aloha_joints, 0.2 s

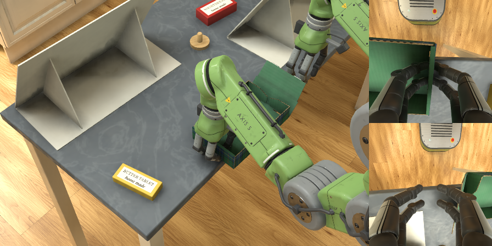R joints 11 -18 46 83 129 147 24, 431 -228 51, 0 14 -99, 1 99 14, 27, tips 19 -22 147, 18 21 146, -18 21 146, -18 -21 146. L joints -15 -11 45 68 46 -129 -28, 466 91 14, 0 0 -100, 0 100 0, 2, tips 18 9 144, 18 -9 144, -18 -11 144, -18 8 144. Torso joints 802. Base. Camera 32 656 1008, 43 -46 -78, -75 -66 -3
[-0.269, -0.184, 0.783, 1.195, 0.808, -2.251, -0.497, 0.02, 0.018, 0.009, 0.144, 0.018, -0.009, 0.144, -0.018, -0.011, 0.144, -0.018, 0.008, 0.144, 0.186, -0.317, 0.796, 1.457, 2.260, 2.561, 0.415, 0.21, 0.019, -0.022, 0.147, 0.018, 0.021, 0.146, -0.018, 0.021, 0.146, -0.018, -0.021, 0.146, 0.802, 0.000, 0.000, 0.000]

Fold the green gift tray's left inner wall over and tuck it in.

[-0.269, -0.183, 0.782, 1.194, 0.808, -2.251, -0.497, 0.00, 0.018, 0.004, 0.142, 0.018, 0.000, 0.141, -0.018, -0.004, 0.141, -0.018, -0.001, 0.140, 0.096, -0.317, 0.803, 1.467, 2.216, 2.578, 0.482, 0.22, 0.019, -0.023, 0.147, 0.018, 0.022, 0.146, -0.018, 0.022, 0.146, -0.018, -0.022, 0.146, 0.802, 0.000, 0.000, 0.000]
